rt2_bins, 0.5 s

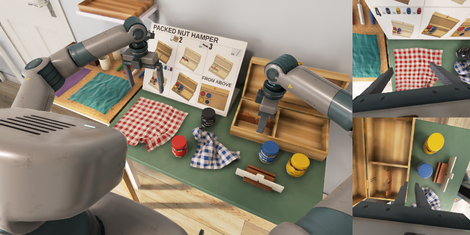R 628 -252 897, 1 0 -100, -99 11 -1, 25. L 683 235 927, 0 0 -100, 0 -100 0, 128. Base. Camera 28 -169 1569, 61 26 -75, 33 -94 -5

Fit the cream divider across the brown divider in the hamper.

0 35 113 126 127 128 122 205 128 128 128 128 128 128 0 128 128 128
